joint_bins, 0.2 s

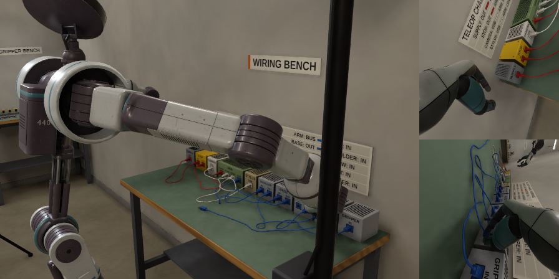R joints 86 61 -115 70 2 32 14, 770 -481 53, 72 1 -69, 1 100 2, 1, tips 23 43 152, 28 73 155, 9 56 78. L joints 83 71 -85 84 80 -37 -26, 758 581 202, 21 32 -93, -83 56 0, 14, tips 21 -34 153, 23 -83 155, 9 -54 93. Torso joints 559. Base. Camera -371 -1276 739, 58 77 -27, 80 -60 -2

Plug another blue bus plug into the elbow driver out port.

128 128 128 128 128 128 128 1 127 113 134 126 144 135 128 128 128 128 128 128 128 128 128 128 30 128 128 128 128 128 128 128 128 128 128 128 128 128
